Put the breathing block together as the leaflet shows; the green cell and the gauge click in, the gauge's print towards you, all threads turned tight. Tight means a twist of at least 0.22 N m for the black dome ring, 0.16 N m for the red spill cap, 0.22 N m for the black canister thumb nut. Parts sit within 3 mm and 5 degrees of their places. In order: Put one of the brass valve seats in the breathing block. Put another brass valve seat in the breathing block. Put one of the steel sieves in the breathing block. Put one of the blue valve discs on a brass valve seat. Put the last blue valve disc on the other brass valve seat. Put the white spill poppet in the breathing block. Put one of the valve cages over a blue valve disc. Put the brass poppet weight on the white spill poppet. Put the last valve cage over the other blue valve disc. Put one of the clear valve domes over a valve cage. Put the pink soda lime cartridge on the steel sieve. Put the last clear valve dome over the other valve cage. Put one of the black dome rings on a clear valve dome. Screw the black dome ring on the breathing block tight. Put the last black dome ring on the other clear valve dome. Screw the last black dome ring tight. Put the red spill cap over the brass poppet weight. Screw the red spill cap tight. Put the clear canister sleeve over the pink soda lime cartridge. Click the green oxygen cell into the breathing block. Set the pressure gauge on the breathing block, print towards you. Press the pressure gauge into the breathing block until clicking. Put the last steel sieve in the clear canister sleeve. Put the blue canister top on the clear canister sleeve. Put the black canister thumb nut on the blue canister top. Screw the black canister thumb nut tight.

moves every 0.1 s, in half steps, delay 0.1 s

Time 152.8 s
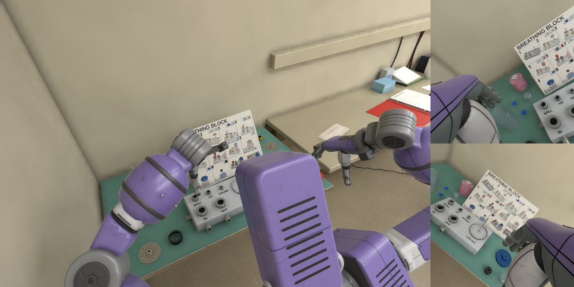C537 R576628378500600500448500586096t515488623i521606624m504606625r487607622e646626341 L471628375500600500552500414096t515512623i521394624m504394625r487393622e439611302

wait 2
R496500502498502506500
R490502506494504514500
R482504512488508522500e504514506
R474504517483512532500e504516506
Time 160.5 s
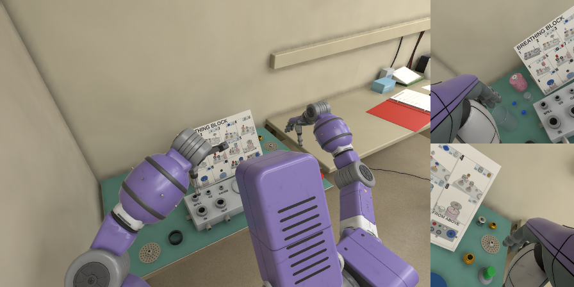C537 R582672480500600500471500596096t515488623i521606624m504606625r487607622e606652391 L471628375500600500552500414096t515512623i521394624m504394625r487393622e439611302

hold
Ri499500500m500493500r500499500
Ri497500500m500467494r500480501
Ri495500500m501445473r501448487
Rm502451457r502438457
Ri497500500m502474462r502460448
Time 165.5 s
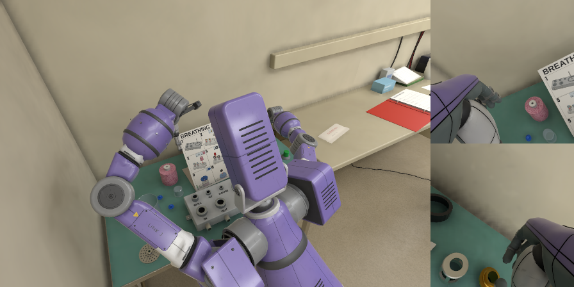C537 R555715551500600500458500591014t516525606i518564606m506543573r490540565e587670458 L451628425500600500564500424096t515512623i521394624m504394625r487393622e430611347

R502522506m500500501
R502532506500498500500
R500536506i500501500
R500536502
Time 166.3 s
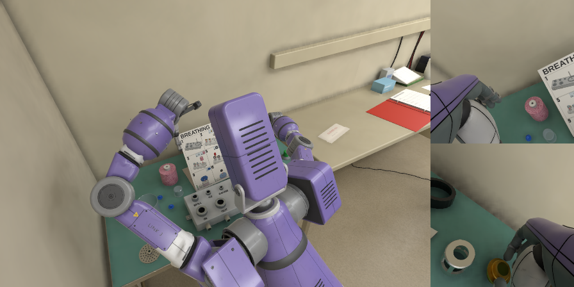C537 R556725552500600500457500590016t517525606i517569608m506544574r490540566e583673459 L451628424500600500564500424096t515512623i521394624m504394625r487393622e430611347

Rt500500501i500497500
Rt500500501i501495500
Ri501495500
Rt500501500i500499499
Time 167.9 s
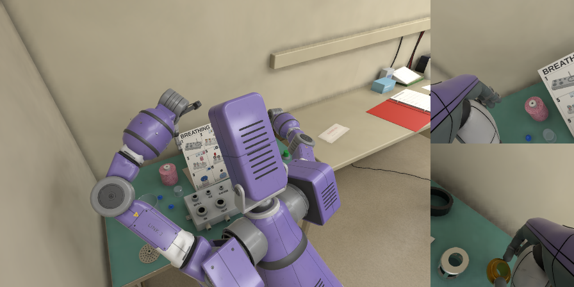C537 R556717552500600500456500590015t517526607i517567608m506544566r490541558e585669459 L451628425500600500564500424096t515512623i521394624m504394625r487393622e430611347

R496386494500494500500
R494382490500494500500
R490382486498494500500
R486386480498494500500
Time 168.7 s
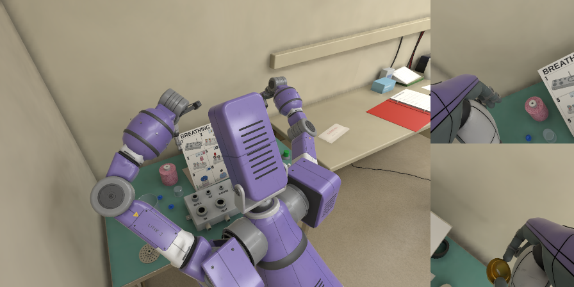C537 R551670546500600500448500586015t517526607i517567608m506544563r490542556e583651461 L451628425500600500564500424096t515512623i521394624m504394625r487393622e430611347

R459412443500494500500
R449422431498494500500
R442438421498494500500
R436458415498494500500
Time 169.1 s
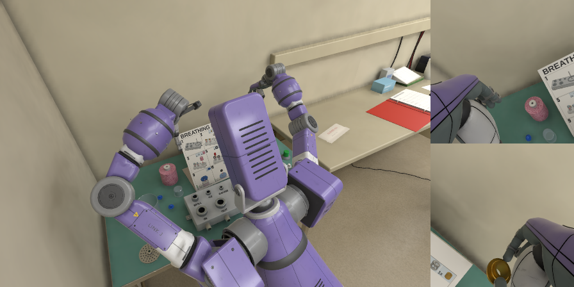C537 R543651534500600500445500583015t517526607i517567608m506544563r490542556e583645460 L451628425500600500564500424096t515512623i521394624m504394625r487393622e430611347

R434474411500494500500
R432488407498492500500
R430498403498492500500e508508498
R430502405498494502500
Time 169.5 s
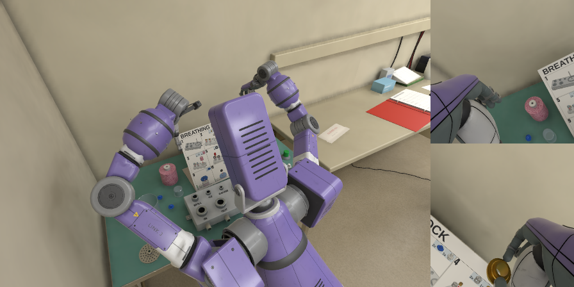C537 R530645516501600501441500581015t517526607i517567608m506544563r490542556e585646460 L451628425500600500564500424096t515512623i521394624m504394625r487393622e430611347

R432502403498494502500
R434502403498494500500
R434502401498492500500
R434502403498492500500e472494509
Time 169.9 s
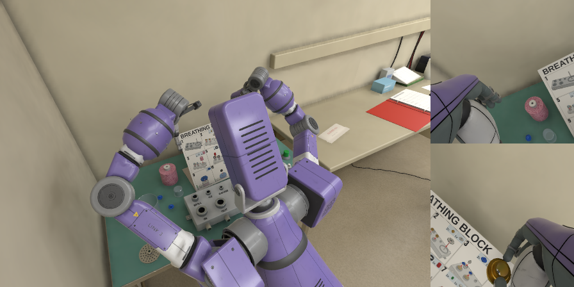C537 R517645496501600501438500578015t517526607i517567608m506544563r490542556e584647460 L451628425500600500564500424096t515512623i521394624m504394625r487393622e430611347

R436500399498492500500e476478502 Le502498500
R440498397498494500500e480468500
R446500397498494500500e476462498
R446502395498494502500e472462499
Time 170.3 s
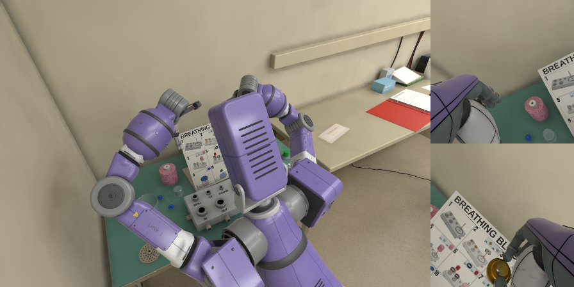C537 R504645476501600501434500575015t517526607i517567608m506544563r490542556e579644461 L451628425500600500564500424096t515512623i521394624m504394625r487393622e430611347

R448508395498492502500e472460497
R454526401498492500500e472466497
R460552411498494500500e472488501
R467578427498494500500
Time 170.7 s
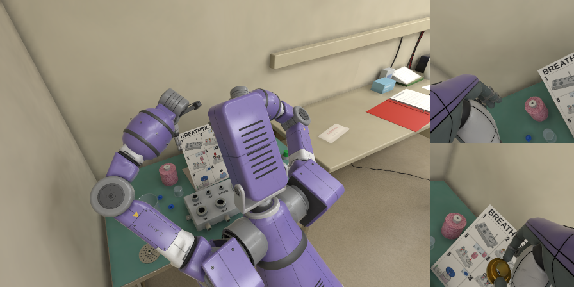C537 R494647455500600500431500572015t517526607i517567608m506544563r490542556e573636460 L451628425500600500564500424096t515512623i521394624m504394625r487393622e430611347

R477596448498494500500
R483608462500494500500
R487612472500494500500
R492614480500494500500t501507497i501494498m500501500r500501500e506552508
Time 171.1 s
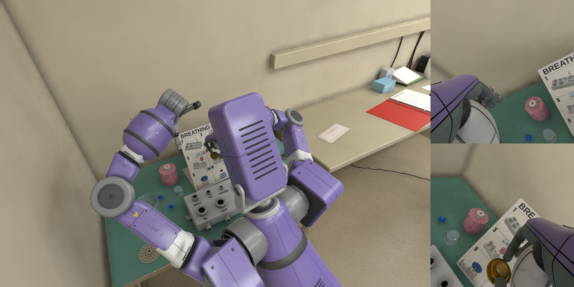C537 R489666442500600500428500569015t517526607i517567608m506544563r490542556e569641462 L451628425500600500564500424096t515512623i521394624m504394625r487393622e430611347

R496614488498492500500
R498608492
R500604496500494500500
R500584498
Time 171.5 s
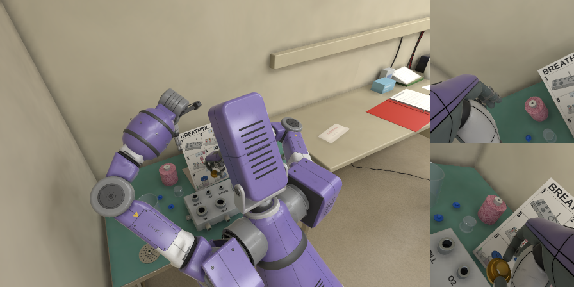C537 R487689439501600500425501566015t517526606i517567609m506545563r490543556e570653463 L451628425500600500564500424096t515512623i521394624m504394625r487393622e430611347

R500560500500496502500
R500532500
hold
R500500500
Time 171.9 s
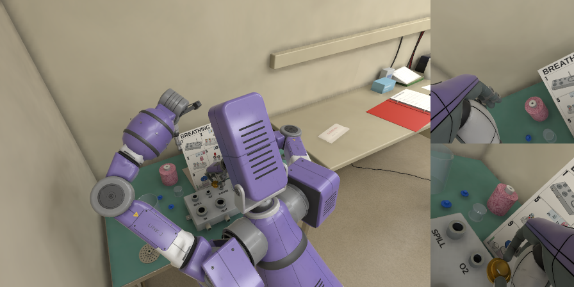C537 R487703439500600500423500564015t517526606i517567609m506545563r490543556e572661463 L451628425500600500564500424096t515512623i521394624m504394625r487393622e430611347

hold
R500498500 L500498500
R500488500e496518496 L502488498e494510516
R500470500e494524492 L502470498e493510528
R498454502502500500500e494518488 L502454498502500502500e497500532
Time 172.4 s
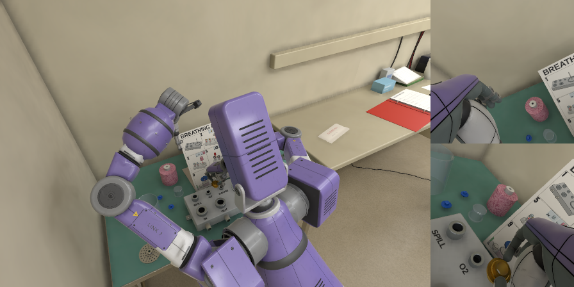C537 R487701439500600500423500564015t517526606i517567609m506545563r490543556e571662462 L451626424500600500564500424096t515512623i521394624m504394625r487393622e430611348

R498442502e492504486 L502444498e503488530
R500440500e494494484 L502442498e507480526
R500446498e496486484 L502446500e508476522
R500454500e500484482 L500454500e508476516
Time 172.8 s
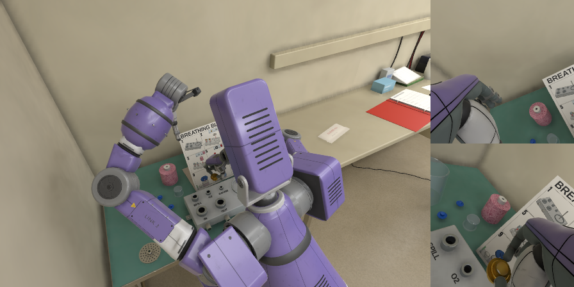C537 R487689439500600501423499564015t517526606i517567609m506545563r490543556e570663460 L452614424499600501564501424096t515512623i521394624m504394625r487393622e430609354

R500456500e500488478 L498458500e508478516
R500468500e503492474 L496470502e506480508
R500488498498500500500e503508474 L496488506498500498500e504488502
Re502518482 L496504506
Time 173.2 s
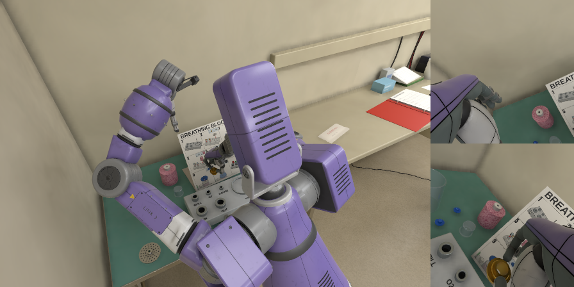C537 R487681439500600501423499564015t517526606i517567609m506545563r490543556e570660455 L451606424499600501564501424096t515512623i521394624m504394625r487393622e432605357

R502508498
hold
R500496500 L502496498
hold
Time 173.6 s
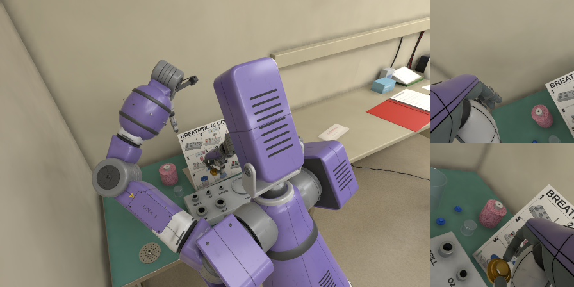C537 R487682439500600500423500564015t517526606i517567609m506545563r490543556e570663453 L451608425500600500565500424096t515512623i521394624m504394625r487393622e432604357

R494504492
R488514478
R477526458
R469536443
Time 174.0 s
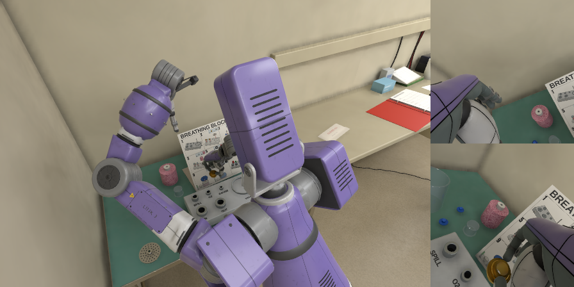C537 R486684436500600500423500564015t517526606i517567609m506545563r490543556e568664453 L451607425500600500564500424096t515512623i521394624m504394625r487393622e432604357

R463546431
R458550425
R460550425
R463546429e437532467
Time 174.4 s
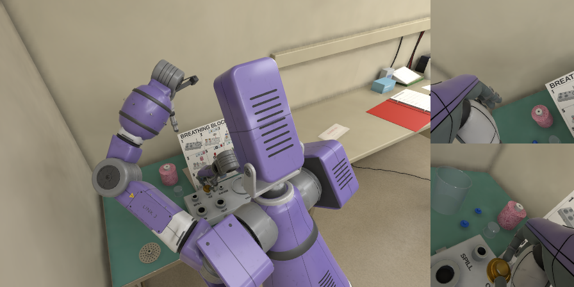C537 R478694422500600500423500564015t517526606i517567609m506545563r490543556e557671448 L451607425500600500565500424096t515512623i521394624m504394625r487393622e432604357

R469538441t499506498i501493497e449522471
R475528456
R485518474500500500500
R496508488
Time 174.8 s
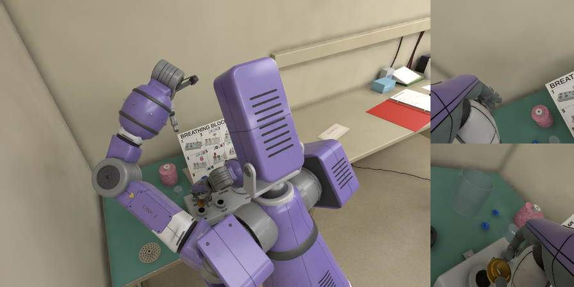C537 R472701411500600500423500564015t516526606i517567609m506545563r490543556e547677442 L451607425500600500564500424096t515512623i521394624m504394625r487393622e432604357

R500500498
hold
hold
R498504502498500500500
R498514504496500502500
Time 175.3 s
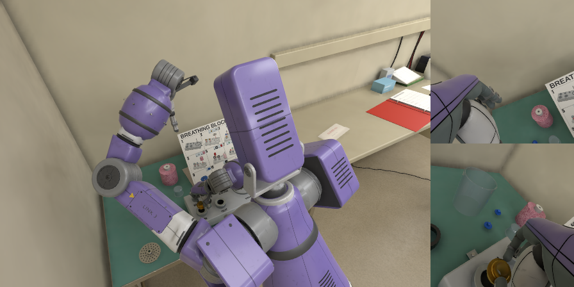C537 R472702410500600500423500564015t516526606i517567609m506545563r490543556e546678441 L451607425500600500564500424096t515512623i521394624m504394625r487393622e432604357

R498524506492502502500
R498528508492500502500
R498528506492500502500
R500528504
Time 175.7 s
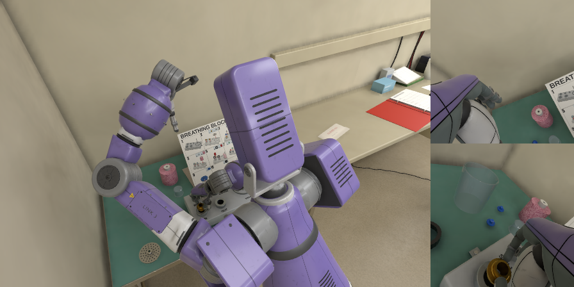C537 R471706411499600495423502564015t516526606i517567609m506545563r490543556e549680441 L451607425500600500564500424096t515512623i521394624m504394625r487393622e432604357

R500526502
R500524502
R498520500
hold
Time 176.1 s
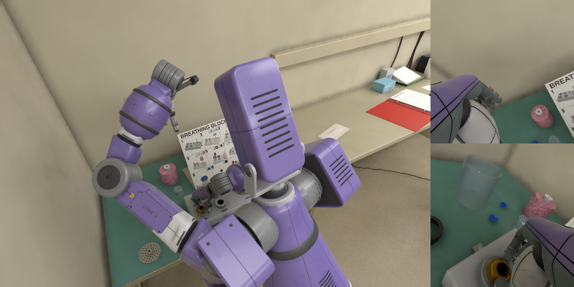C537 R471711411498600494423503564015t516526606i517567608m506545563r490543556e552682440 L451607425500600500564500424096t515512623i521394624m504394625r487393622e432604357

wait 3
R498504502
Rt501506498
hold
hold
R498500500500500500500
hold
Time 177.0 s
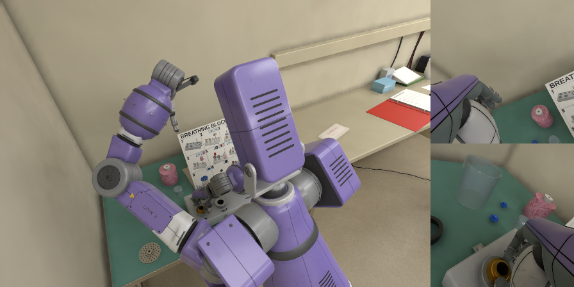C537 R471711412498600494423503564015t516526606i517567608m506545563r490543556e552682440 L451607425500600500565500424096t515512623i521394624m504394625r487393622e432604357

hold
hold
R500500500
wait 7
Rt501505498i501495498
Rt500502499i500498499
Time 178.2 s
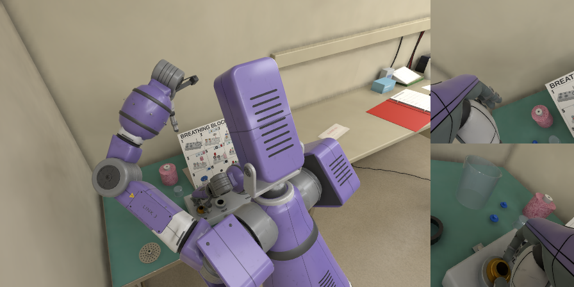C537 R471711411498600494423503564015t517526606i517567608m506545563r490543556e552682440 L451607425500600500564500424096t515512623i521394624m504394625r487393622e432604357

Rt500499500i500501500
Rt500498500
Rt500497500i500502500
Ri500504500m500499503r500499502
Ri500503500m500500506r500498506
Rm500500506r500497507
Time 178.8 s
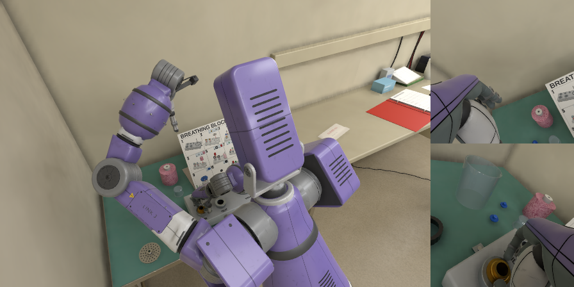C537 R471711412498600494423503564019t517523606i517570608m506544565r490542557e552682440 L451607425500600500564500424096t515512623i521394624m504394625r487393622e432604357

R500498500t500502500i500498499m500499508r500498508
R500482500i500497499m500499505r500500504
R502462504i500498500m500500504r500500503
R512444520500492500500t500501499i500498499m500500501r500500501
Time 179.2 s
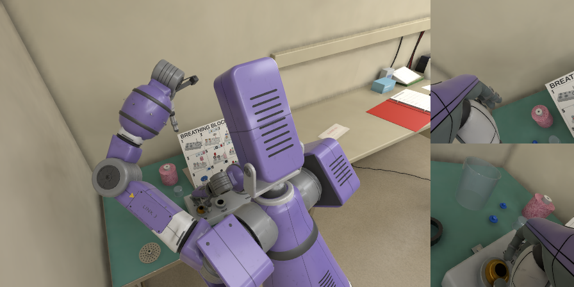C537 R471709411498600494423503564017t517524606i517569607m506543573r490540565e552681440 L451607425500600500564500424096t515512623i521394624m504394625r487393622e432604357

R529438541502482500500t501500500i500501500m500500501
R547456567502474500500i500501500
R562484583500472498500t500500501
R568502591500472498500e631452527
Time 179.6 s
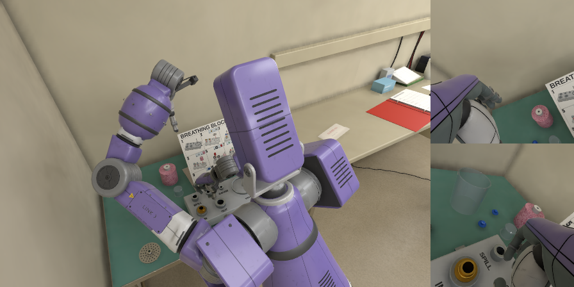C537 R478699421499600495415502553016t518525606i517569607m506543574r490540566e559675446 L451607425500600500564500424096t515512623i521394624m504394625r487393622e432604357

R568506595502472500500e632444517
R566506593502472502500
R568506591500472500500
R570508595500472500500
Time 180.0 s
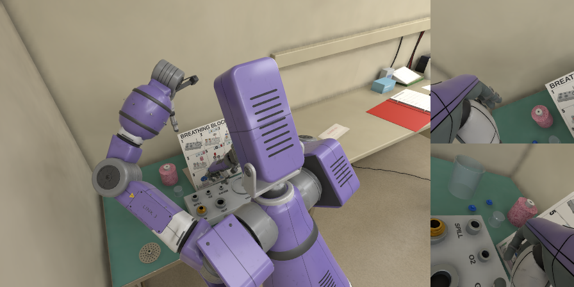C537 R492700440500600496406502535016t517525607i517569607m506543574r490540566e585664450 L451607425500600500564500424096t515512623i521394624m504394625r487393622e432604357

R568508593502472500500
R568506593502472500500
R570506593502472500500
R572506591502470500500
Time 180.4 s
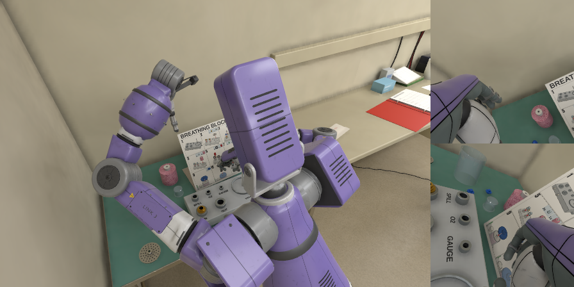C537 R506701459501600496401502516016t517525607i517569607m506543574r490540566e601654448 L451607425500600500564500424096t515512623i521394624m504394625r487393622e432604357

R574508589502470500500
R576508585502470502500
R580510582502472500500
R582510576502472500500
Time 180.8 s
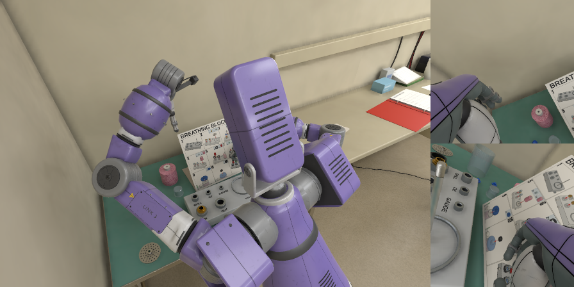C537 R521703478501600498400501496016t517525607i517569607m506543574r490540566e608650446 L451607425500600500564500424096t515512623i521394624m504394625r487393622e432604357

R585510572502470500500
R591510564502470500500
R597512560502470500500e490498506
R603512554502470500500
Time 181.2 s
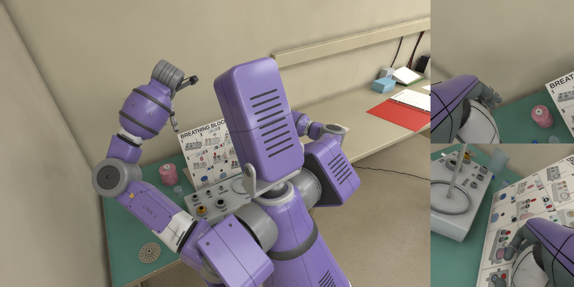C537 R539705492501600499403500476016t517525607i517569607m506543574r490540566e608650445 L451607425500600500564500424096t515512623i521394624m504394625r487393622e432604357

R601514548502472500500
R599522544502472498500
R587526538502474500500
R559536525502480498500
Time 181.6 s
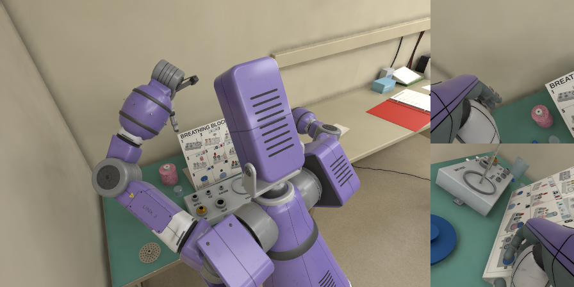C537 R559708502500600500409500457016t517525607i517569607m506543574r490540566e604651447 L451607425500600500565500424096t515512623i521394624m504394625r487393622e432604357

R526542511502486498500
R508532504
R502514500500496498500
hold
